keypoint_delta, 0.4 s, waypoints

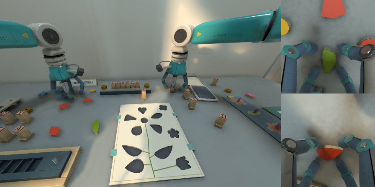R 151 239 415, 0 100 1, 38 -1 92, 44, tips 0 -29 123, 29 0 123, 0 29 123, -29 0 123. L -290 238 359, 1 100 0, 49 0 -87, 46, tips 0 29 123, 30 0 123, 0 -30 123, -29 0 123. Base. Head -10 33. Camera 259, 0 55 84, 100 0 0

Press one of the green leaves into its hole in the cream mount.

R500500500498499496502499504t500500500i500500500m500500500r499500500 L500504500502499496498499504t500501501i500500500m500500500r500500500 B500500500
